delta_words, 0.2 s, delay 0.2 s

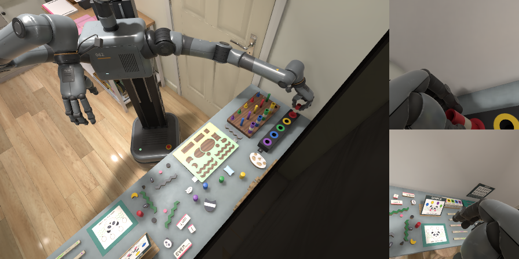R -344 506 409, 0 100 0, 8 0 -100, 96, tips 17 -13 122, 29 106 123, 6 107 125, -18 107 121. L 516 851 658, -4 100 -2, -93 -3 38, 15, tips 16 -29 123, 25 -61 125, 6 -61 124, -13 -41 62. Base. Camera 967, -2 85 53, 100 3 0

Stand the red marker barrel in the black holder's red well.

R right 0t500500500 L right 5 down 1 tipaway 1 tipleft 3 close 15t500496499i500503499m500501500r500500500 B500500500
